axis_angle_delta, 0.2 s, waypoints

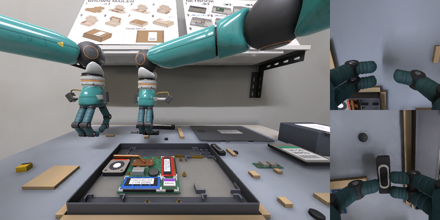R 559 58 848, 0 0 -100, -100 6 0, 12, tips 0 -16 130, 12 13 130, -12 13 130. L 524 212 854, -1 0 -100, 100 -8 -1, 22, tips 0 20 130, 12 -19 131, -12 -19 131. Base. Head 0 8. Camera 189 0 978, 99 0 -14, 0 -100 0

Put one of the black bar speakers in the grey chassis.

right position: -2.6 0.6 0.0; gripper: 0.0; thumb: 0.0 0.3 -0.1; index: 0.0 -0.2 -0.1; middle: 0.0 -0.3 -0.1
left gripper: 2.2; thumb: 0.0 0.0 0.0; index: 0.0 0.0 0.0; middle: 0.0 0.0 0.0
base: 0.0 0.0 0.0
